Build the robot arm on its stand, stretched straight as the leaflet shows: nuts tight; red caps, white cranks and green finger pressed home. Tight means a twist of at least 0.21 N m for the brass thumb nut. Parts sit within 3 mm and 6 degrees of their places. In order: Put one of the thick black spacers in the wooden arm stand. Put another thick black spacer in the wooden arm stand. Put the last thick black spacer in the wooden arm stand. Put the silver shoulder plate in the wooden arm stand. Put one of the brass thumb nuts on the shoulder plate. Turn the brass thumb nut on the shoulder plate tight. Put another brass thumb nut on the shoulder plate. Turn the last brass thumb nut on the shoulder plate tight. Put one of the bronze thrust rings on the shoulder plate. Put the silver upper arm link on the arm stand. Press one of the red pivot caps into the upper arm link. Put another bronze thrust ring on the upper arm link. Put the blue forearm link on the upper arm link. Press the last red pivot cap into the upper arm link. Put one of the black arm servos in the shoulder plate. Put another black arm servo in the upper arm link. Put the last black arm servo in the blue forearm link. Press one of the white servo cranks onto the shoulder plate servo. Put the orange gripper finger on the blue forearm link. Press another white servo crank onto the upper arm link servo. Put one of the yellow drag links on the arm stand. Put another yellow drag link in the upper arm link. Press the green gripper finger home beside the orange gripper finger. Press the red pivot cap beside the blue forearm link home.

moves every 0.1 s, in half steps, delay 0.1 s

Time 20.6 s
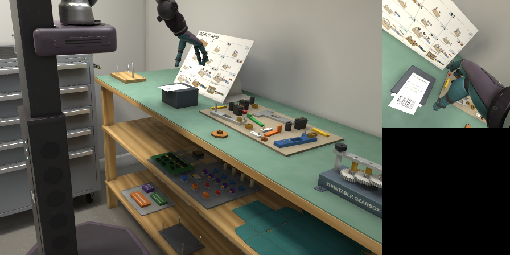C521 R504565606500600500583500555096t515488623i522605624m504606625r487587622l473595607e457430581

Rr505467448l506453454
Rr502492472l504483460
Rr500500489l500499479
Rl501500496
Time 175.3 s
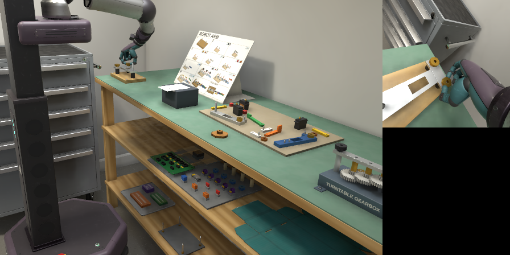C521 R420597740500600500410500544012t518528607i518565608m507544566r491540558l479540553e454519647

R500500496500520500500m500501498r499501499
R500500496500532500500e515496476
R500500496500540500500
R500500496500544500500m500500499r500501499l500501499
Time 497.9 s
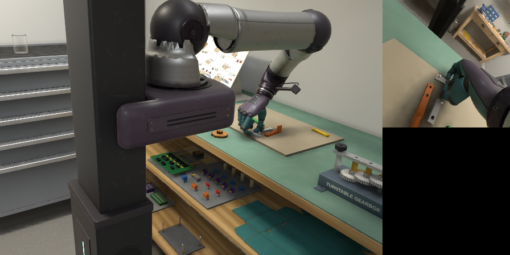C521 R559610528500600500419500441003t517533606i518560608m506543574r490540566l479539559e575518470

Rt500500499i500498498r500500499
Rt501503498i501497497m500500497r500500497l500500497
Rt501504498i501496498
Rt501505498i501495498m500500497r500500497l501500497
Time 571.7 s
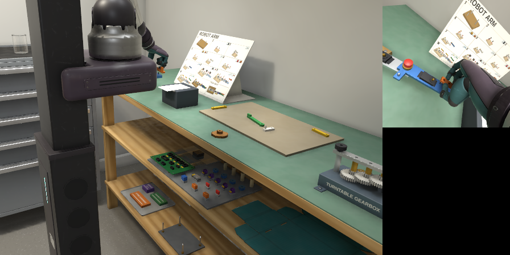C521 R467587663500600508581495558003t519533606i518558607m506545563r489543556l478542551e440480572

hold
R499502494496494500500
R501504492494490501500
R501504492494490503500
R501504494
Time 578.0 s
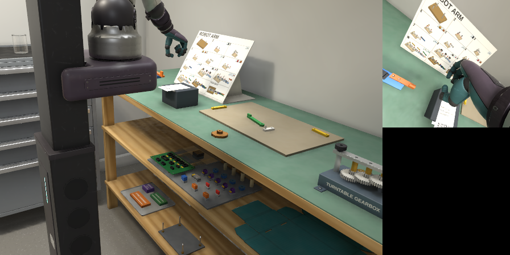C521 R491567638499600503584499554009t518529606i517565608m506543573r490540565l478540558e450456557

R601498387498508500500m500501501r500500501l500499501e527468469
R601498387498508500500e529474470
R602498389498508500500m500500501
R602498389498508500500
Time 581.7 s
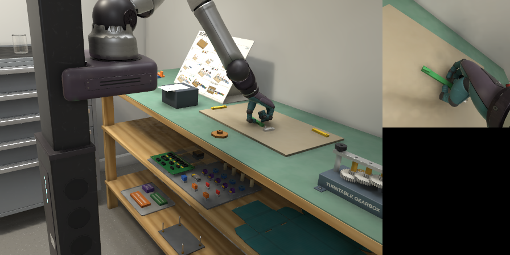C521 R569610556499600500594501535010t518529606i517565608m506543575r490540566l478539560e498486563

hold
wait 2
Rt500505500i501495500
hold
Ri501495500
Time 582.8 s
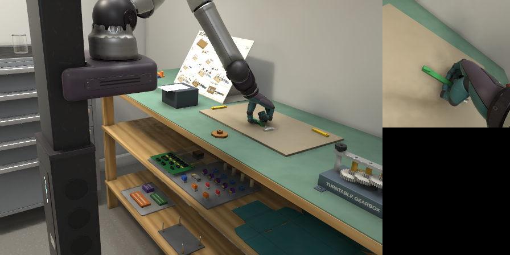C521 R569610556500600500594500535003t518533607i518559608m506543574r490540566l478539560e498487563

Rm500500497l501501497
Rt500506498i501494498m500500497r500500497
Rm500500497r500500497l500500498
Rm500500497r500500497l500500498
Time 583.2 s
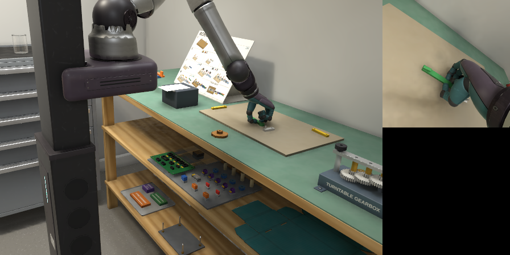C521 R569611556500600500594500535002t518534605i519558607m506543570r490540563l479540557e498487563

Rm500500497r500500497l500500498
hold
Rm500500497r500501497l500501498
R500488496
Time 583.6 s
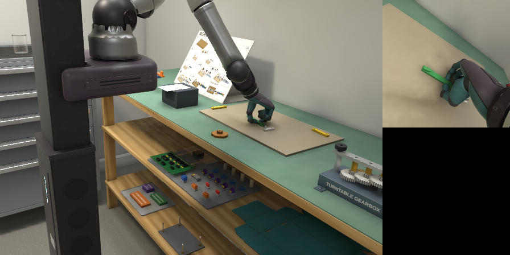C521 R569610556500600500594500535002t518534606i519558608m506543567r490540559l479540554e498487563

R500466496
R494452501m500501498r500501498l500501498
R483452506
R479472511
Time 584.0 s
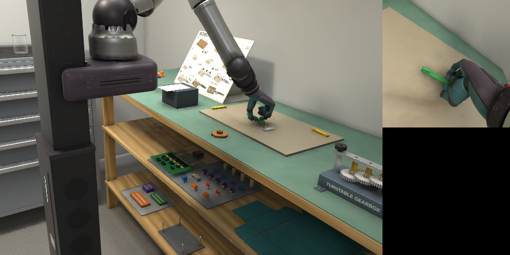C521 R569607556500600500594500535002t518534606i519558608m506544564r490541557l478541552e497483562

R481504508m500501499r499502499
R490530503e498530516
R496544500e504544520
R498540500e506540515
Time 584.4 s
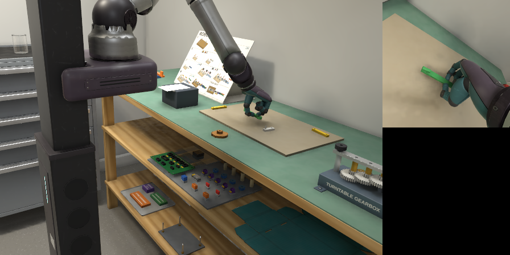C521 R566605557500600500594500535002t518534606i519558608m506545563r490543556l478542551e494482563

Re503526510
hold
hold
R500500496
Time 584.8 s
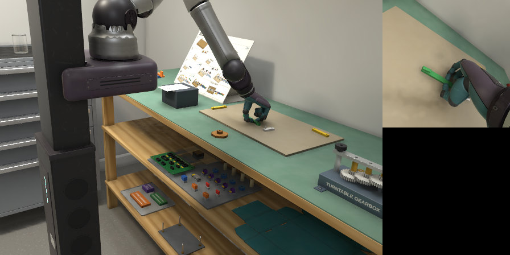C521 R566610558500600500594501535002t518534606i519558608m506545562r489543556l478542551e495487565

hold
Rt500504498i500495497
Rt500501499i500498499
Rt500499500i500501500
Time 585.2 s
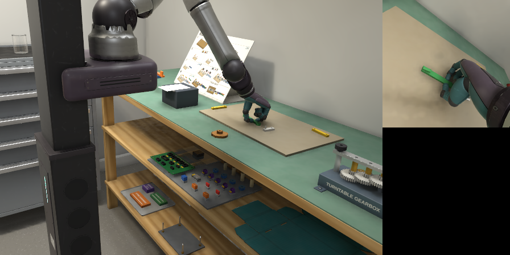C521 R566610558500600500594500535002t518534606i519558608m506545562r489543556l478542551e495487565

Rt500496500i500503500
Rt500494500i500505500
Rt500494501i499507500m500499505r500498504l501498502
Rt500498500i499507500m500498507l500499503
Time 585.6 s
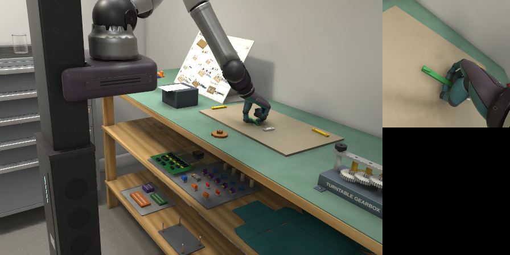C521 R566611558500600500594500535007t518530606i518561608m506545562r489543556l478542551e495487565

Ri499505500m500499508r500498507l501498506
Ri499503500m500500506r500500504
Rt500501500m500500504r500500502l500500502
R500496498m500500503r500500502l500500502
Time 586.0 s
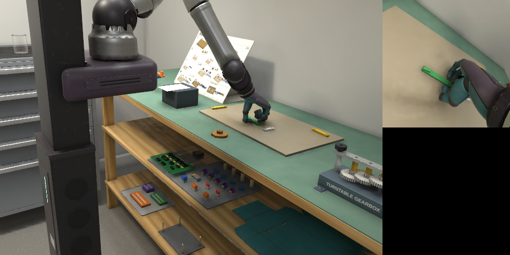C521 R566611558500600500594500535012t518528606i517567607m506544571r490541562l479539556e495487565

R500482498
R500462498i500498500r500500502
R500428498r500500502l501500501
R500400496l501500501e490398449
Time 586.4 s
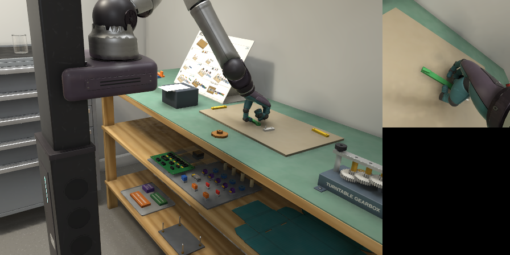C521 R566608558500600500594500535012t518529606i517568608m506544574r490541564l478539558e494485564

R503386494500488500500i500499500e499384426
R507390487500476500500i500499500r500499501e511386408
R510414483500464500500
R512440480500456500500
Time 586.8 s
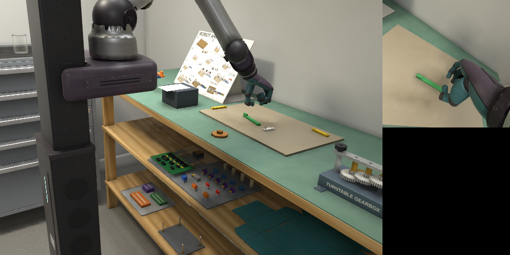C521 R566592557500600500592500540011t518529606i517566608m506544574r490541566l479539559e494468554

R512466480500452500500
R512480480500450500500
R512490480500450502500
R512494478500450502500
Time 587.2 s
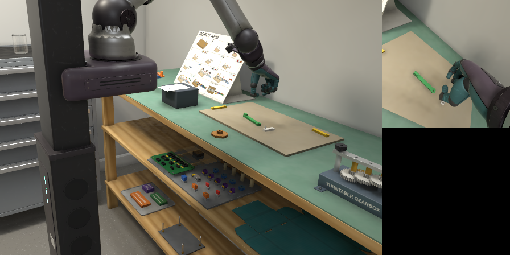C521 R569584555500600499579500562010t518529606i517565608m506544574r490540566l479539559e499461544

R512498478502450502500
R512500478502450500500
R512500480502450500500
R512498480500450500500
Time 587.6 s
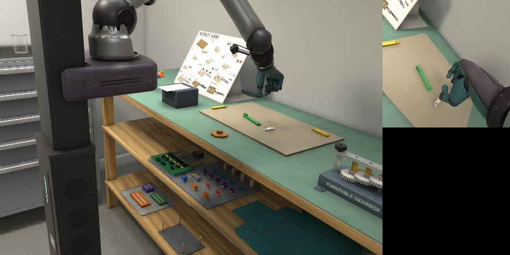C521 R571584552500600499558500581010t518529606i517565608m506544574r490540566l479539559e505463539

R512498478500450500500
R512500478500450500500
R512500480500450500500
R512500480500450502500
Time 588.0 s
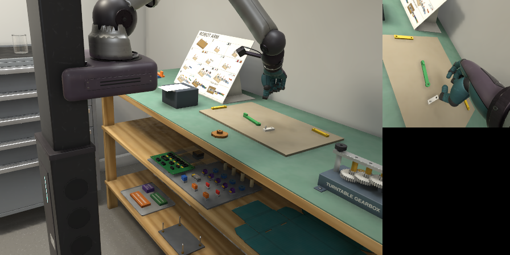C521 R573584549501600499533500594010t518529606i517565608m506544574r490540566l479539559e511466536

R512498480500450502500e533534490
R510498481500450502500
R512500478500450500500
R512502480502450500500
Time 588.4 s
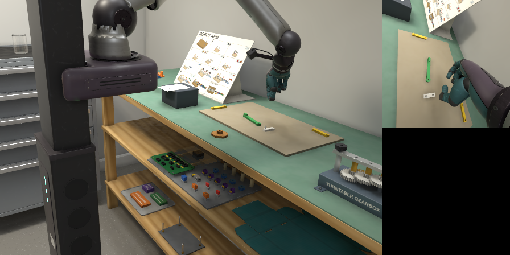C521 R575584546500600499505501600010t518529606i517565608m506544574r490540566l479539559e516471534

R512504480502450500500
R510510481500450500500
R510524481500452500500e534554494
R510542483500456500500
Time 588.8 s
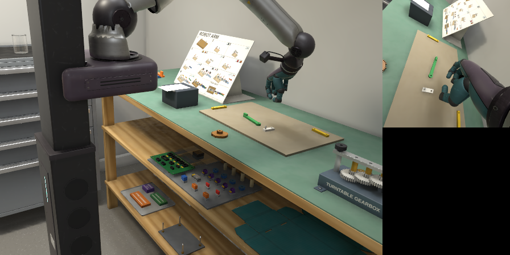C521 R577585543500600500477500597010t518529606i517565608m506544574r490540566l479539559e521476531

R507560487500468500500
R503568492
R500554496
R500530498500498500500
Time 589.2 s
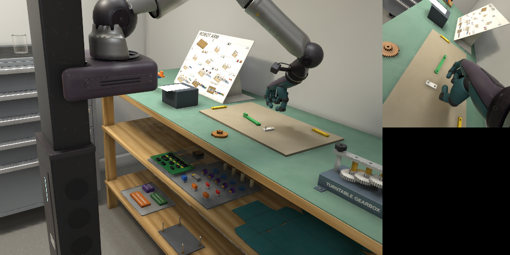C521 R578593541500600500458500591010t518529606i517565608m506544574r490540566l479539559e526486530

hold
hold
hold
hold
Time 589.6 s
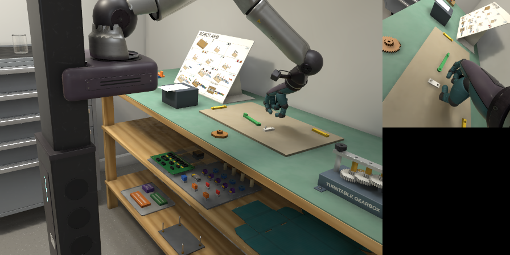C521 R579597541500600500457500590010t518529606i517565608m506544574r490540566l479539559e528489530

hold
hold
R498498500
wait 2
R496522500500498500500
R496544502500496500500
R496558502
R496556500e512546503
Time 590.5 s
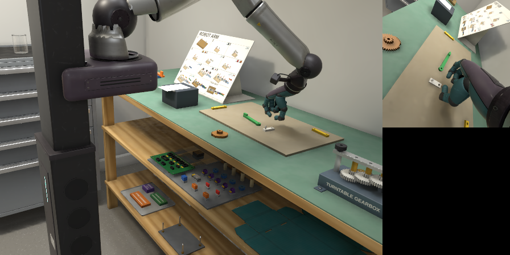C521 R578601541500600500456500590010t518529606i517565608m506544574r490540566l479539559e528491530

R496548500
R496544498
R498530500
hold
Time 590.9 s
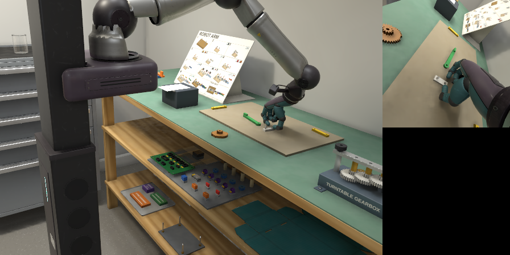C521 R578609541500600499456500590010t518529606i517565608m506544574r490540566l479539559e530497530

hold
R498500498
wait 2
Rt500504500i501495500
hold
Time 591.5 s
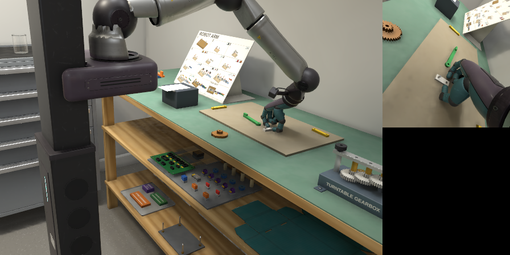C521 R578611541500600500456500590010t518529606i517565607m506544574r490540566l479539559e531499530

Rt500504500
Ri500495500
Rt500502500
Rt500498500i499500500
Rt500501499i500499499m500500499r500500499l500500499
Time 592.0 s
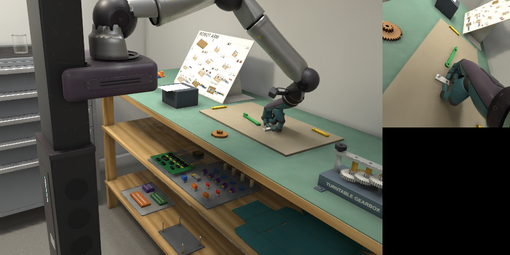C521 R578611541500600500456500590003t518533607i518559608m507544574r490540566l479539559e531499530

Rt501503498i501497498m500500497r500500497l500500497
hold
Rt500504498i501495498m500500497r500500497
Rm500500497r500500497l501501498
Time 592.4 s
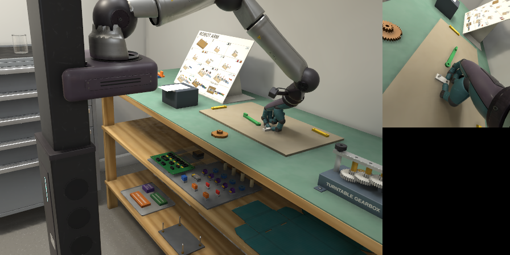C521 R578611541500600500456500590003t518533606i519559607m507544571r490540564l479539557e531499530

Rm500500497l501501498
Rm500500497r500500497l501501498
Rm500500497r500501497l500500498
R498496500
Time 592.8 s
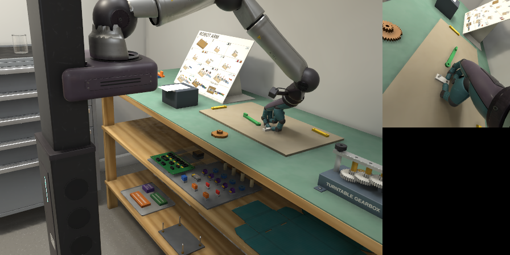C521 R578611541500600500456500590002t518534606i519559608m507544567r490540560l479540554e531499530

R498482500m500500497r500501497l500500498
R498460498
R500426498
R500394498t500503499m500501498r500501499l500501499e475430507
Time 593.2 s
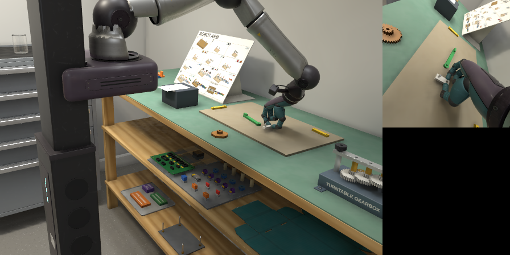C521 R578607541500600500456500590002t518534606i518559608m507544564r490541557l479540552e530497530

R498370500e467418508
R496358502e461412507
R487354512500498500500r500501499e453408508
R473362525e443410513
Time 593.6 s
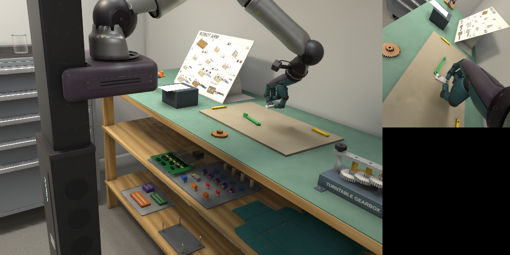C521 R578587542501600500456501590003t518534606i518559608m507545563r490542557l478541551e525484531

R448386551e434416524
R426416573500496502500e425424533
R408450593e424438541
R401474602500496500500e425450543
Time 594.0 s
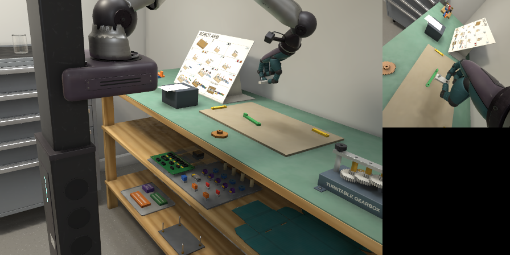C521 R570569550501600500454500589003t518534606i518559608m507545563r490542556l478541551e515469534

R396490607500496500500e427460543
R396496607500494500500e428466541
R394498607e430472538
R396498605500496500500e432476534
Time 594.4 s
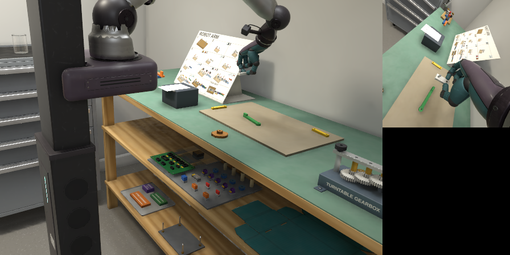C521 R554567568501600500452501588003t518534606i518559608m507545563r490542556l478541551e503462541

R394498605500496500500e433478532
R396498605500496500500e435482530
R396498607500494500500e437486530
R398500605e441492529
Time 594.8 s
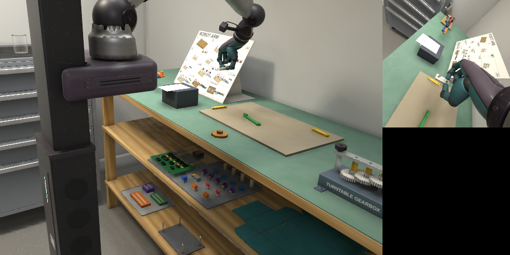C521 R537567586500600499450501587003t518534606i518559608m507545563r490542556l478541551e491458546

R408500591502496500500e448496524
R424498573e458498519
R451498546502498500500
hold
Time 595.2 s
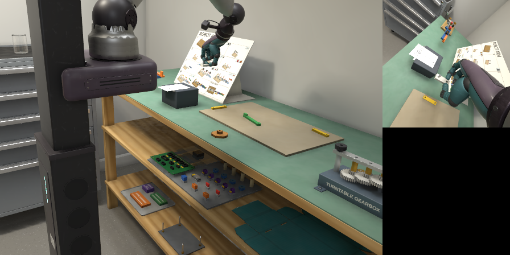C521 R522567601500600500448501585003t518534606i518559608m507545563r490542556l478541551e482456550

hold
hold
hold
hold
B500508500
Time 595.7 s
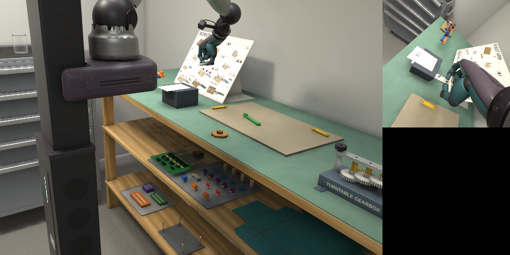C521 R521567603501600500448500585003t518534606i518559608m507545563r490542556l478541551e480456551

B500521500
B500536500
B501547500
B501554500
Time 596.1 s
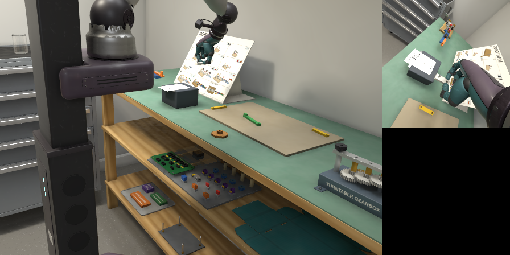C521 R517567608500600500448500585003t518534606i518559608m507545563r490542556l478541551e476456558

R498498500 B500554500
B500550500
B500541500
B500529500
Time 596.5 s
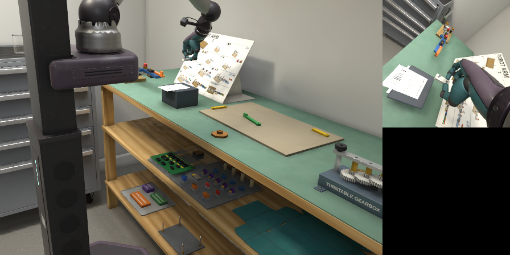C521 R503567629501600500448501585003t518534606i518559608m507545563r490542556l478541551e463456577

B500514500
hold
hold
hold
